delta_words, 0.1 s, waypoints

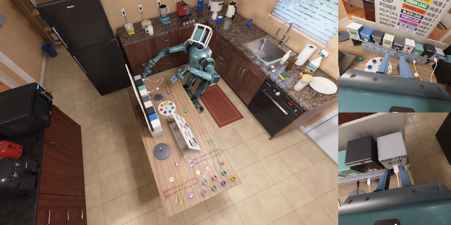R -432 1320 1419, -66 71 -26, -37 0 93, 27. L -57 1158 1139, -83 41 -38, -42 -1 91, 27. Base. Camera 1508, -7 84 53, 100 8 0

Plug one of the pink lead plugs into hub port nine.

R right 16 up 147 away 2 tipnear 5 tipleft 13 open 1 L left 1 B500500500
